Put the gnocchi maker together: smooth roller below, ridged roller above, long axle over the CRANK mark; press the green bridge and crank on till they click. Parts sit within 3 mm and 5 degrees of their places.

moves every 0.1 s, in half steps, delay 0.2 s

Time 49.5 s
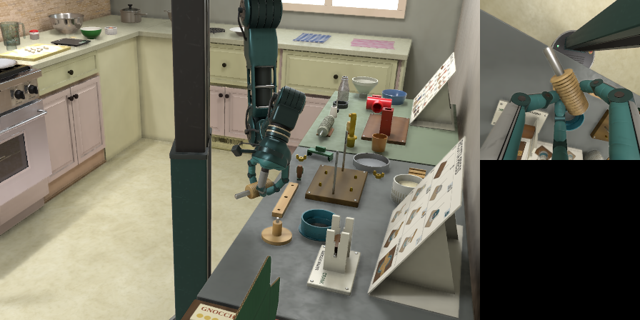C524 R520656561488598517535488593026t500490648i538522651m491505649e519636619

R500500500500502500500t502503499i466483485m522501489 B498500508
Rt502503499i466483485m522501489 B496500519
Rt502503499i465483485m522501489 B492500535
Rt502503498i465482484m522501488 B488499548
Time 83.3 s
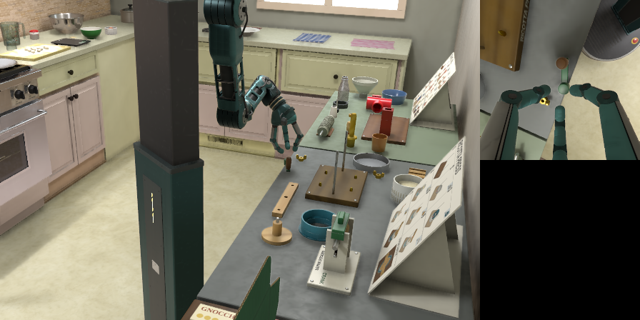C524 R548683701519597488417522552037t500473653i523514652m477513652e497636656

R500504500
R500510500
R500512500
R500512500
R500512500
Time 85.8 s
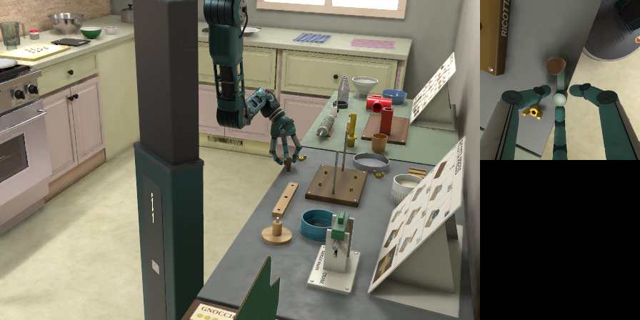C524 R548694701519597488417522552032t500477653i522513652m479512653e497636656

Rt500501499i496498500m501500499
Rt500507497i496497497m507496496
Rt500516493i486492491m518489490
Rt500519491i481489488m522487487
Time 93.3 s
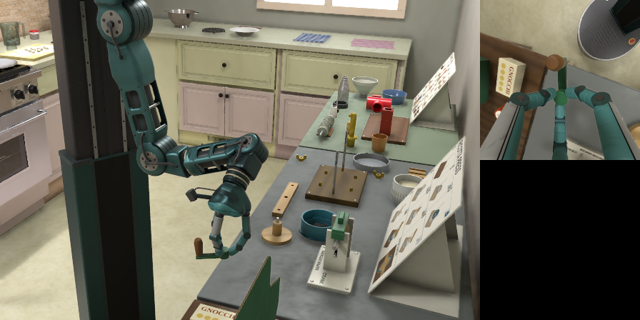C524 R495673518491598482550520584019t500484652i516509652m484509652e450636568

R545468493520480471500i480492489m519492490
R549466492523478468500i480492489m519492490
R550466494523478468500i480492489m519492490
R551466493523478468500i480492489m519492490
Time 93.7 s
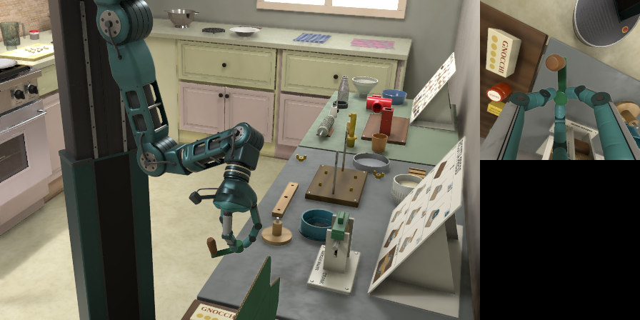C524 R506666517515599499537495593019t500484652i516509652m484509652e451635565

R551468493521478469500i480492489m519492490
R551468491521478469500i480492489m519492490
R550468494523478468500i480492489m519492490
R550468494523478468500t500515493i479491488m520492490
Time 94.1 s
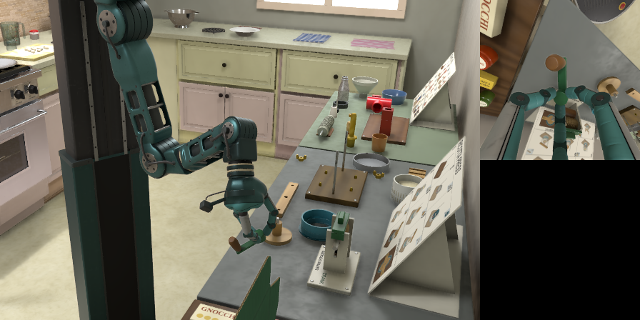C524 R517660516534593517520475595019t500484652i516509652m484509652e454634558

R550468494521478469500t500517491i477490486m523490487
R551468493521478469500i476489485m524490487
R551468493523480468500t500518490i475489484m525489485
R551468493523480468500t500519489i474488483m526489484
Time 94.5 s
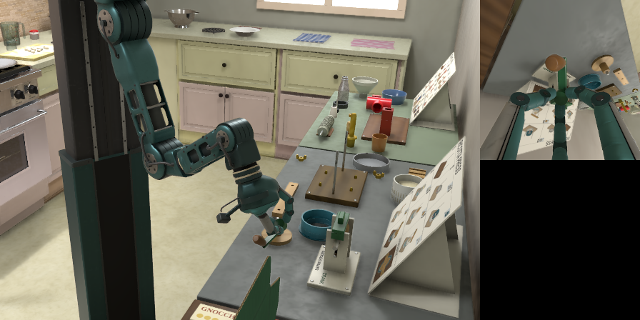C524 R528653515550578539496458591019t500484652i516509652m484509652e457631550

R551468493522478466500i474488483m526488484
R551468493522478466500t500518491i475489485m525490486
R552468495521478469500t500520489i472487482m528488483
R552468495521480469500i472487482m528488483
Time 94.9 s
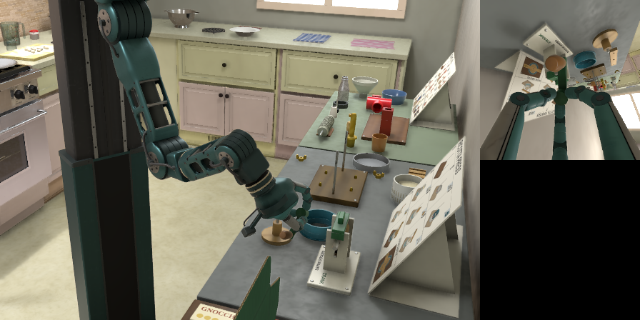C524 R540645514558556559470447579019t500484652i516509652m484509652e461626541

R552468495522480466500i472487482m528488483
R550470495521480469500i472488482m528488483
R546472495518482472500i472488482m527488483
R536478497515488478500i472488482m527488483
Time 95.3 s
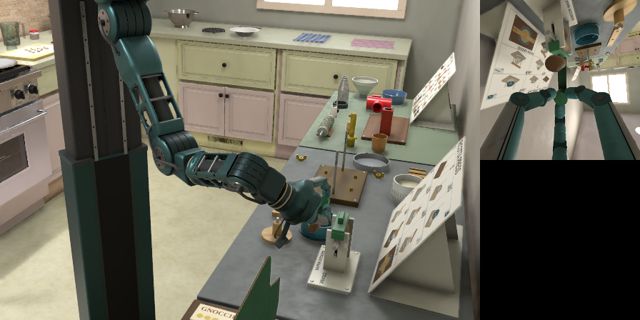C524 R552637513557528578442446561019t500484652i516509652m484509652e467618532

R523486498511492484500i472488482m527488483
R511494500t500515492i478491487m522492488
R503498501t500514493i479492488m521493489
Ri479492488m521492489
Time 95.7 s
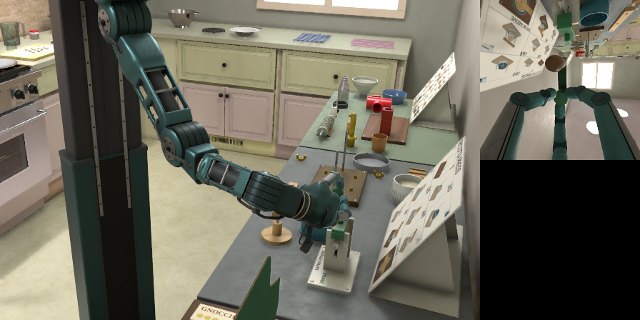C524 R557634513554517582434448555019t500484652i516509652m484509652e472611526

Ri479492488m521492489
Ri478492488m521492489
R500506500i478492488m521492489
R500516500i478492488m521492489e501516497
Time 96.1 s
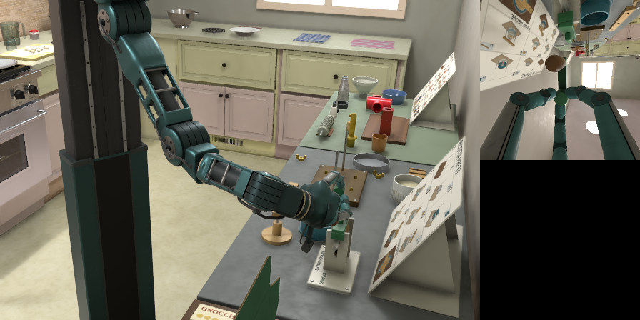C524 R557634513555518582434448555019t500484652i516509652m484509652e472611527

R500528500i478492488m521492489e501532497
R500540500i478492488m521492489e501540497
R499550498i478492488m521492489e501538497
R500550500i478492488m521492489e501538497
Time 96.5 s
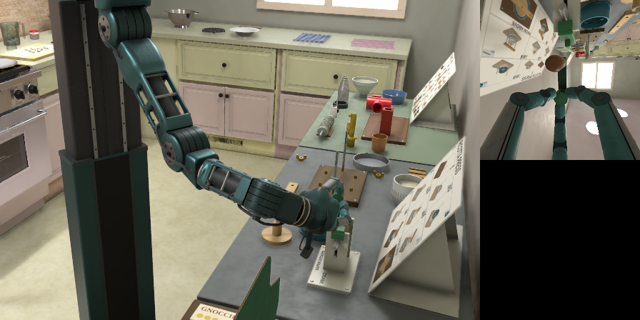C524 R557640513555518582434448555019t500484652i516509652m484509652e472617527

R500540500i478492488m521493489e500538500
R500536500i478492488m521493489e500538500
R500538500i478492488m521493489e500538500
R500536500i478492488m521493489e500538500
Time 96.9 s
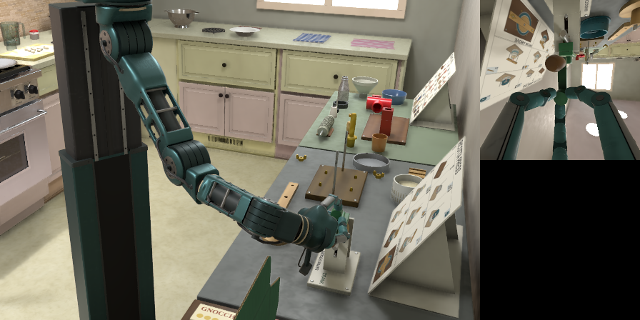C524 R557650513555518582434448555019t500484652i516509652m484509652e472625527

R500534500i478492488m521493489e500538500
R500538500i478492488m521493489e500538500
R500540500i478492488m521493489e500538500
R500538500i478492488m521493489e500538500
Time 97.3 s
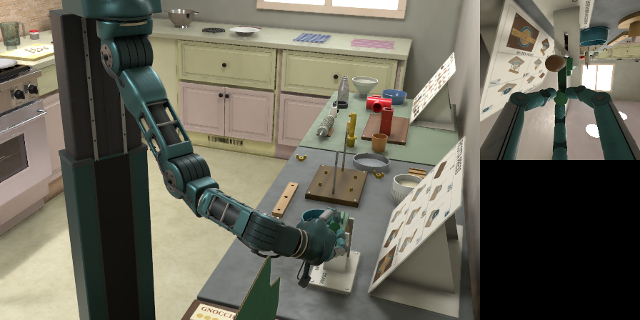C524 R557658513555518582434448555019t500484652i516509652m484509652e472633527

R500536500i478492488m521493489e500538500
R500534500i478492488m521493489e500538500
R498536501i478492488m522493489e500540500
R498538501i478492488m522493489e500540500
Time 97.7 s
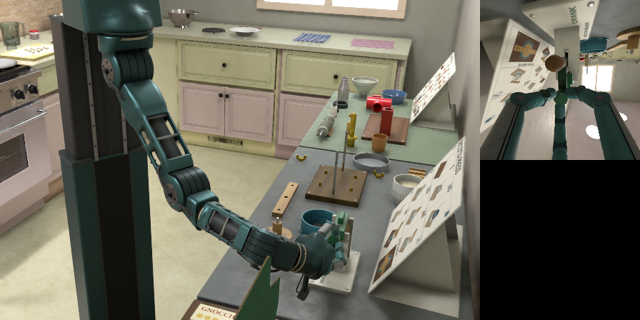C524 R557666513555518582434448555019t500484652i516509652m484509652e472641527

R500534500i478492488m522493489e500540500
R500524500i478492488m522493489e500538500
R500512500i478492488m522493489e500522500
Ri478492488m522493489e502506499
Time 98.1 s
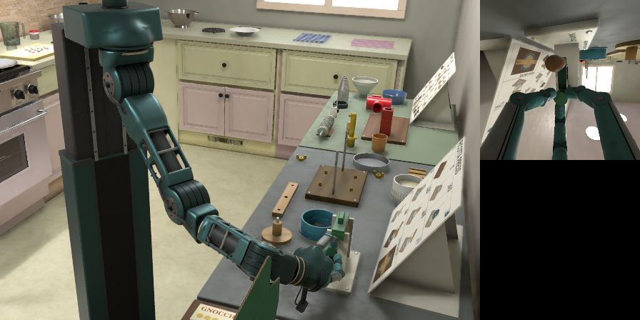C524 R557673513555518582434448555019t500484652i516509652m484509652e472650527

Ri478492488m522493489
Ri478492488m522493489
R500500500t500514494i478492488m522493489
Ri478492488m522493489
R502504505502500499500i478492488m521493489
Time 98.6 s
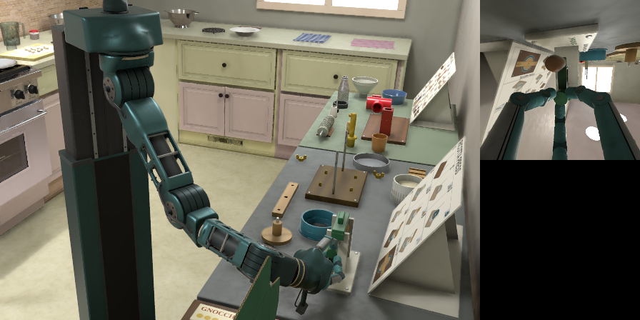C524 R557673513555518582434448555019t500484652i516509652m484509652e472651527

R506510513504500498500t500513493i478492488m521493489
R506508513504500498500i479493489m520493490
Rt500513494i479493489m520493490
Ri479493489m521493490
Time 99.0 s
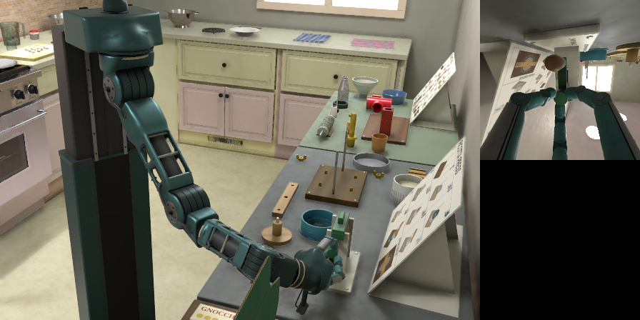C524 R558675515555516582434448554019t500484652i516509652m484509652e472651528

Rt500513494i478492488m521493489
Ri479492488m521493489
Ri479493489m521493490
Ri479493489m521493490
Ri479493489m521493490
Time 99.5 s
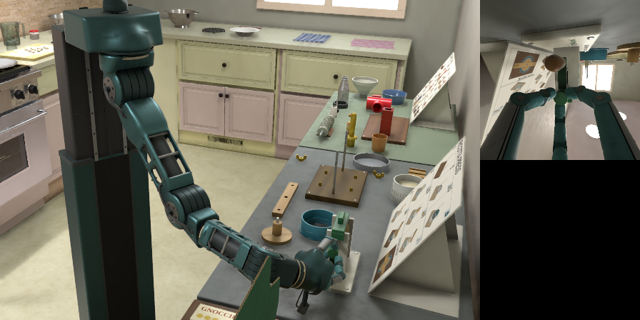C524 R558675515555516582434448554019t500483653i516509652m484509652e472652528

Ri479493489m520493490
R501500502i479493489m520493490
R502500504500502500500i479493489m520493490
R502500505i479493489m520493490
R502500510i479493489m520493490
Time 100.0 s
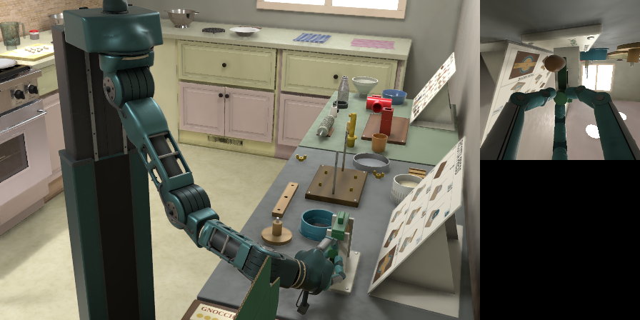C524 R558675515555516582434448554019t500483653i516509652m484509652e472652528

R503500512i479493489m520493490
R503502512i479493489m520493490
R504500509i479493489m520493490
R504498509i479493489m520493490
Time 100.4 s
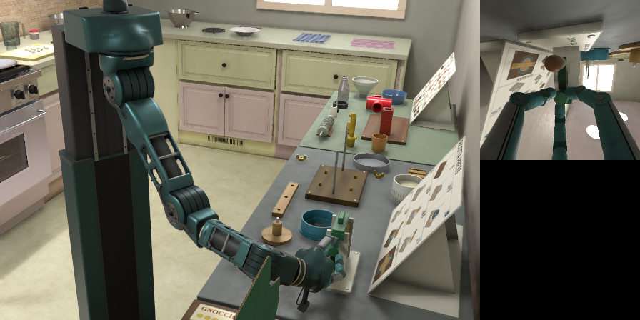C524 R558675517556516582434448555019t500483653i516509652m484509652e472654530

R503500512i479493489m520493490
R503500512i479493489m520493490
R503500512i479493489m520493490
R503500512i479493489m520493490
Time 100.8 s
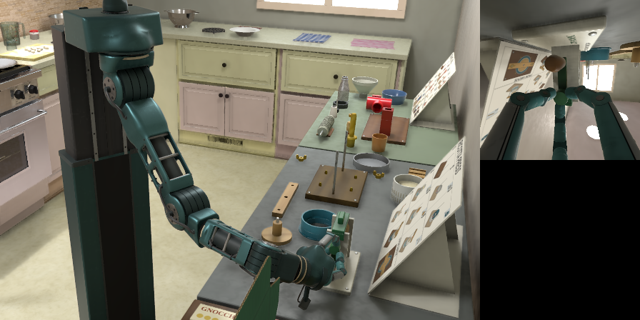C524 R559675520556516582434448555019t500483653i516509652m484509652e472655531

R504500514t500514493i478492488m522493489
R505500515t500517491i475491485m525491486
Rt500519490i473489483m527490484
R504500514t500520490i472489483m527489484
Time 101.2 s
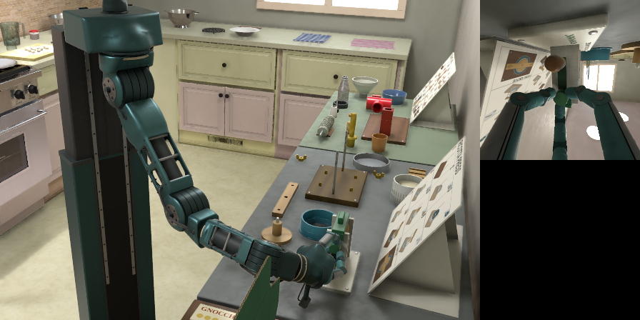C524 R560675520556516581435448555019t500483653i516509652m484509652e471656532

Rt500521489i471488482m528489483
Ri471488481m528489483
R501500508i471488481m528489483
R498500496t500521488i471488481m528489483
R496500491i471488481m528489483
R496500491i471488481m528489483
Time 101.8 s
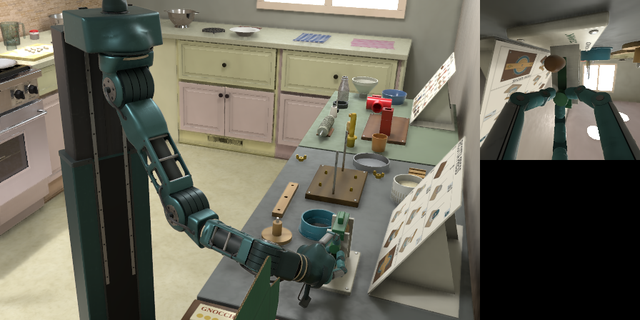C524 R560675521556515581435448555019t500483653i516509651m485509652e472655532

Rt500516492i476491486m524492487
Rt500515493i477492487m523492488
Rt500516492i475491486m524491487
Rt500509496i486495493m514495494
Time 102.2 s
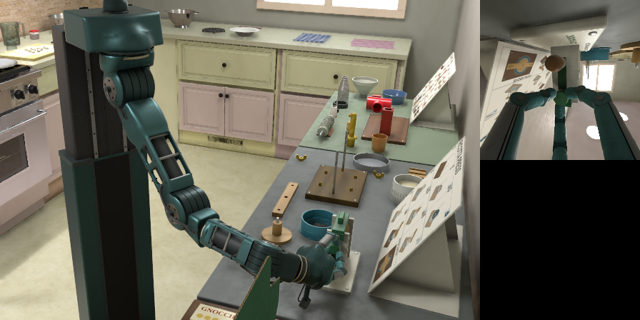C524 R559675520555516582434448554019t500484652i516509651m484509652e472654531

R501500502t500501499i498499499m502499499
R502500504t500499500i501500500m499500500
R501500506t500499500i501500500m499501500
Rt500499500i501501500m499501500
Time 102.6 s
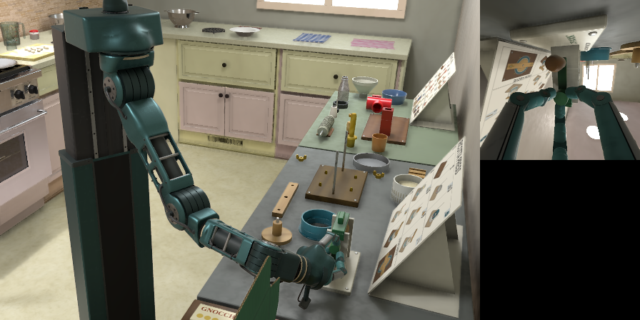C524 R559675520556516582434448555022t500482653i518510652m483510653e472655531

R500500500t500498499i502501499m498501499
R496498491t500491499i507504500m493504499
R489496479t500485500i511507501m488507500
R484486468t500488501i509505501m491505501
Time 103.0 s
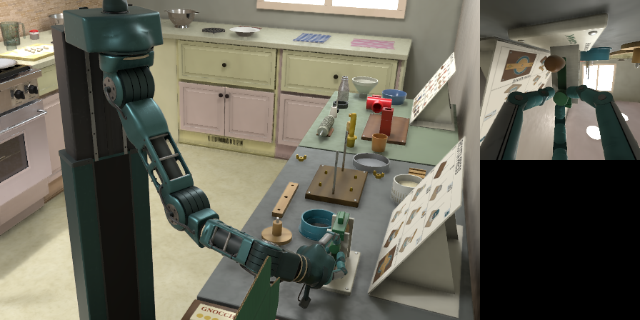C524 R559675520556516582434448555026t500480652i519511652m481511652e472654531

R485466465t500494500m495503500
R489448470
R492436477
R494436481
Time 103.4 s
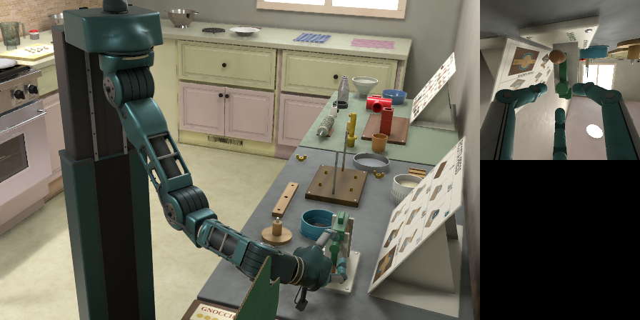C524 R556668513556516582434448555050t500467652i529517653m472516652e471652527

R494448487
R496464491
R498482496
hold
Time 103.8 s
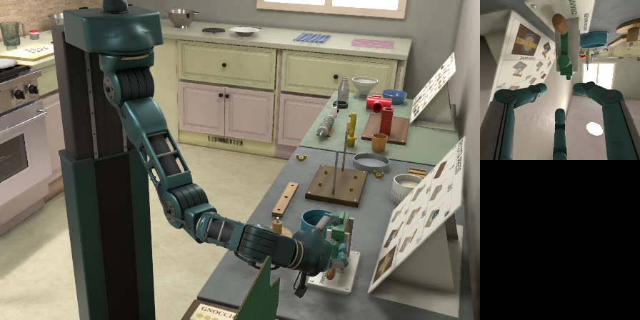C524 R555657510556516582435448555050t500467652i529517653m471517652e471649524

hold
hold
hold
hold
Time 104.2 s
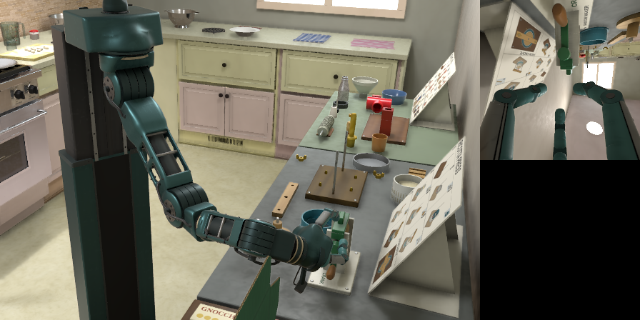C524 R555656510556516582434448555050t500467652i529517653m471517652e472649524

hold
hold
hold
hold
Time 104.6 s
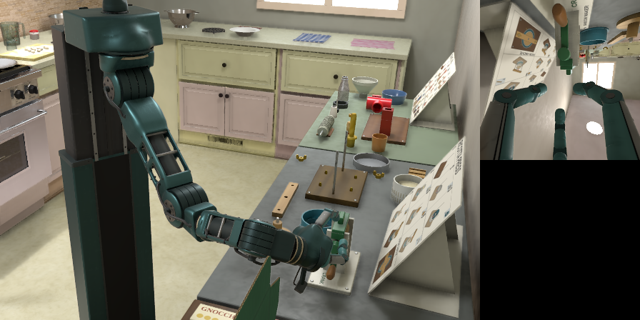C524 R555656510556516582434448555050t500467652i529517653m471517652e471649524

hold
